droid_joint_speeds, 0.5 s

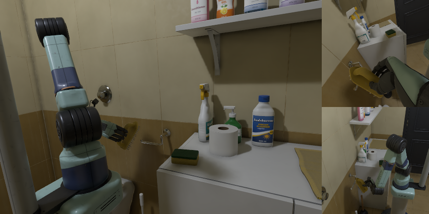R joints -65 32 -12 130 121 -64 48, 356 114 836, 81 -16 -56, -23 -97 -5, 21, tips 15 27 124, 22 63 126, 4 62 126, -13 61 122, -28 60 109. Camera -369 -526 1148, 85 48 -20, 48 -88 -6

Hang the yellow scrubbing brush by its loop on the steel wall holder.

[-0.13, 0.92, -0.19, -0.45, -0.47, -0.02, 0.57, 0.94, 0.000, 0.000, 0.000, 0.000, 0.000, 0.000, 0.000, 0.000, 0.000, 0.000, 0.000, 0.000, 0.000, 0.000, 0.000]
